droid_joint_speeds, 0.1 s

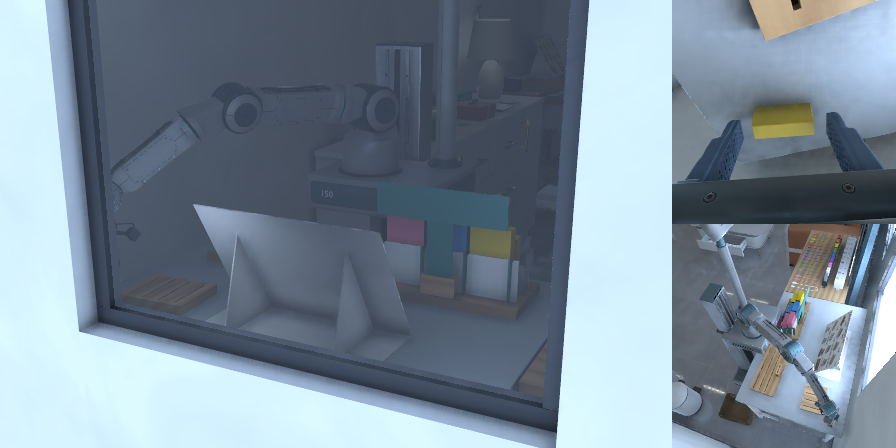R joints 26 79 -12 47 25 43 148, 707 -363 817, 25 -5 -97, 20 98 0, 72. Torso joints 613. Base. Camera 1992 940 1507, -84 -45 -29, -47 88 -1

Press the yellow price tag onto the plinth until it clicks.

[0.02, 0.21, -0.02, -0.26, 0.00, 0.05, 0.04, 0.34, 0.000, 0.000, 0.000, 0.00]
